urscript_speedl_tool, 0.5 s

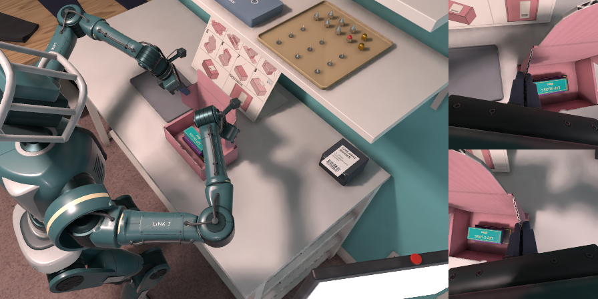R 16 978 756, 29 87 41, 83 -1 -56, 2. L -133 975 948, 47 87 17, 33 0 -94, 2. Base. Camera 1965, 0 81 58, 100 0 0

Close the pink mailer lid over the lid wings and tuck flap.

speedl(in_tool([0.005, -0.029, 0.002, -0.33, -0.01, 0.58]), a=5) # right
rq_move(255) # right
speedl(in_tool([0.004, 0.029, 0.002, 0.35, 0.00, -0.58]), a=5) # left
rq_move(255) # left
set_base([0.000, 0.000, 0.000])
